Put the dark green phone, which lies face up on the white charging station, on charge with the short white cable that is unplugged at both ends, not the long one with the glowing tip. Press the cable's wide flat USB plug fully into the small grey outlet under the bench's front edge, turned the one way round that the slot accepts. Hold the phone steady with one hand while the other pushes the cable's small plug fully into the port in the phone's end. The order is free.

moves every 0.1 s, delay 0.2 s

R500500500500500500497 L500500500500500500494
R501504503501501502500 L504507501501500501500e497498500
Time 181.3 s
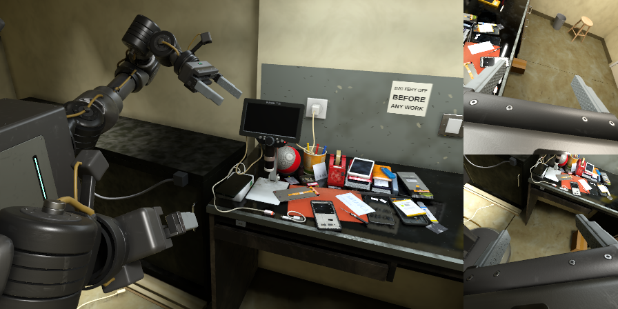C526 R471580347519553583593462503110e414574256 L500565464577549459459488410110e428560543

R502510508503503506493 L510518503502500504485e494494500
R505517514505506510500 L516530505503499506500e501497499
R507522518507507512496 L521540507504499508491
R507525520508508513500 L524545508505499509500e517503496
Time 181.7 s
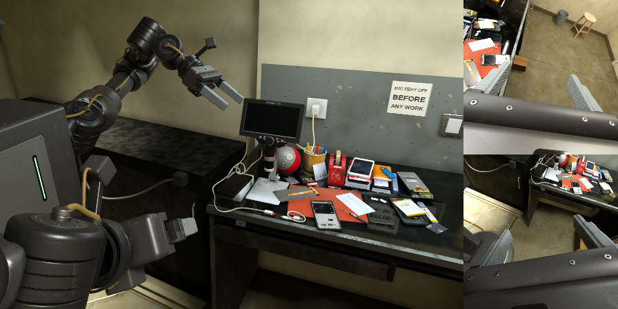C526 R472584351519551584595470497103e416578257 L504573465574554461460489409095e428558543

R508525520508508514495 L525546508506499510490e518498495
R507524520508508514500 L523544508506499509500
R506524520508508514496 L522544508505499509491e523507494
R506524519508507514500 L522543508505499509500e522503493
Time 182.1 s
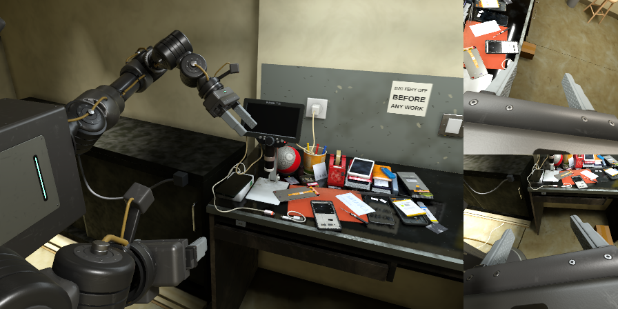C526 R476595359519544588598491483094e420590261 L515592468566567466463491408076e437560541

R507522517507506513500 L521539507505499508500e521502493
R506521517506506513496 L519537507504499507491e518492490
R506521517507506513500 L519538507504499508500e516476487
R506522518507506513495 L521539507505499508490e522472482
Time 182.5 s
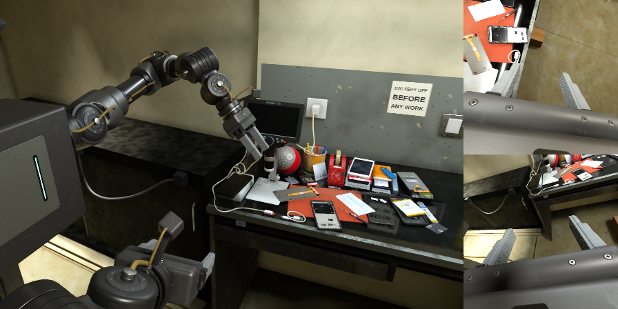C526 R479605368519539590595514473086e422602266 L524611471557577472465493407058e446560537

R506523518508506514500 L522541507505499508500e528478478
R507524519508506515496 L523543507505499509491e533484475
R507525520508505515500 L523543508505499509500
R507524520508505514496 L523543508505499509491
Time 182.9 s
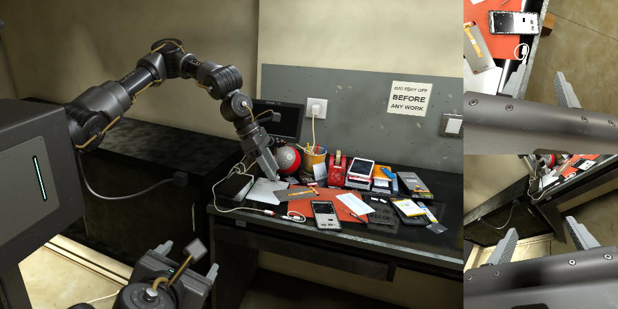C526 R482615376520532593587538468077e423614273 L534629475546586480467496406039e457550527

R507524520508505515500 L523543507505499509500
R507524519508505515495 L522541506505499508494
R507525519508504516500 L520535506504499507500
R506523518507504515500 L515526505503499505500
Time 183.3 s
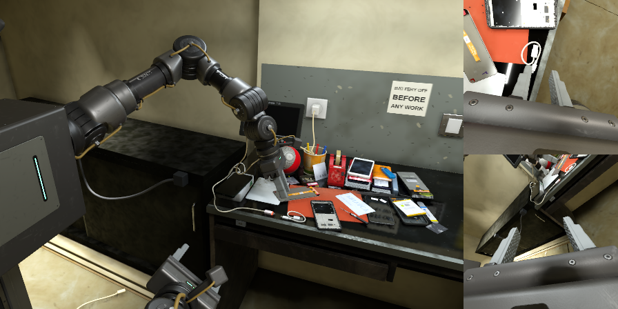C526 R485626385520524595573560469068e424625281 L544648478534593488469499405024e474550513

R503514512504503509500 L508514502
L502503500500500501500
R499499500 L500498499500500500500
hold
